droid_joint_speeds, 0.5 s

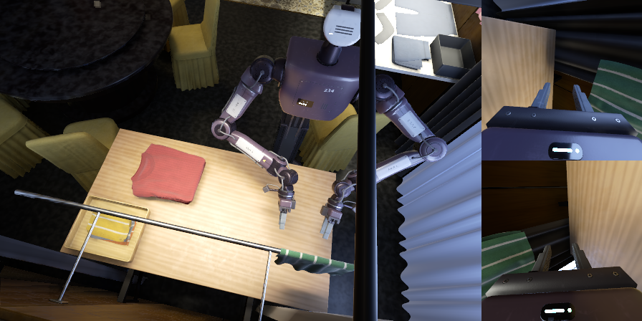R joints 35 28 -78 100 28 -62 -36, 566 -22 1064, 82 7 -57, -57 1 -82, 42. L joints 64 56 -106 110 7 -47 2, 568 164 1064, 81 -12 -57, 57 -1 82, 45. Torso joints 940. Base. Camera 905 -188 2265, -45 -5 -89, -19 98 4

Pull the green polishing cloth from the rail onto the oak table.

[0.02, -0.05, 0.47, 0.21, -0.42, -0.29, -0.06, 0.59, 0.22, 0.15, 0.36, 0.20, -0.72, -0.04, 0.38, 0.59, -0.001, 0.000, 0.000, 0.000]
